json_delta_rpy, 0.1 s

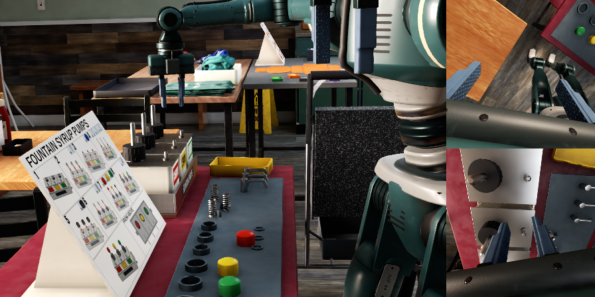R 356 -590 218, 1 -1 -100, -100 7 -1, 33. L 321 340 410, 0 0 -100, 0 -100 0, 110. Base. Camera 679 1116 499, -25 -94 -23, -96 26 -3

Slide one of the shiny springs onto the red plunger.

{"right": {"position": {"x": -8.3, "y": 19.3, "z": -11.8}, "rotation": {"roll": -0.3, "pitch": -0.2, "yaw": 3.4}}}
